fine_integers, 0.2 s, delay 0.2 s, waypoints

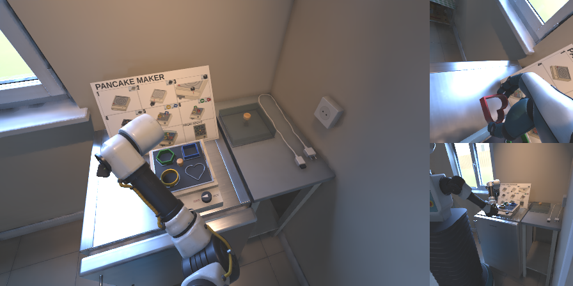R 506 -319 991, 0 0 -100, 94 35 0, 54, tips 15 12 124, 24 80 125, 6 81 125, -10 43 56, -22 42 51. Base. Camera 91 -316 1503, 51 -39 -77, -61 -79 0
50626,-31941,99126,17878,25813,8,5417,1474,1172,12441,2372,8043,12513,572,8135,12524,-1007,4265,5593,-2203,4162,5065,0,0,0

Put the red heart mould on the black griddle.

50629,-31876,99137,17976,25729,46,3985,1591,2628,12336,2280,7281,12452,603,7362,12338,-1019,4285,5577,-2171,4161,5055,-2082,-7280,89
